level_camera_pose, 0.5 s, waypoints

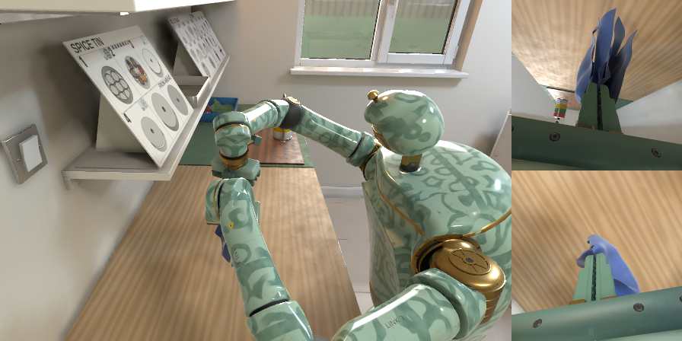R -37 464 726, 6 97 24, 92 4 -38, 2. L -40 472 626, -1 73 68, -100 -2 2, 2. Base. Camera 676, 1 47 88, 100 -2 0
R491616432506597524592504462002 L490618407499573568400498502002 B500500500

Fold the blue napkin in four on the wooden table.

R479622432499597524592510462002 L478624407494573568400493498006
